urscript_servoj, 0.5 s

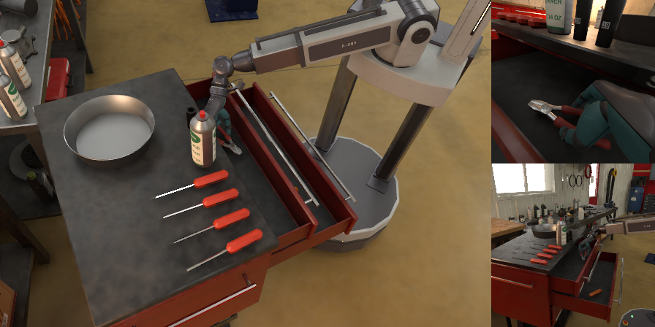R joints 51 73 127 49 -65 -45, 547 -367 867, 11 50 -86, 97 -23 -1, 20, tips 17 20 122, 15 76 123, 7 33 70, -8 28 64, -17 31 56. Torso joints 710. Camera 1279 128 1902, -53 -28 -80, -54 84 6
servoj([0.8919, 1.2756, 0.127, 0.8512, -1.1416, -0.7905])
rq_move(201)
set_thumb([0.017, 0.020, 0.122])
set_index([0.015, 0.076, 0.123])
set_middle([0.007, 0.033, 0.070])
set_ring([-0.008, 0.028, 0.064])
set_little([-0.017, 0.031, 0.056])
set_torso([0.710])

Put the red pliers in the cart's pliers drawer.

servoj([0.8857, 1.2451, 0.140, 0.8606, -1.1128, -0.8129])
rq_move(242)
set_thumb([0.021, 0.061, 0.103])
set_index([0.022, 0.029, 0.106])
set_middle([0.007, 0.032, 0.071])
set_ring([-0.008, 0.029, 0.064])
set_little([-0.017, 0.030, 0.058])
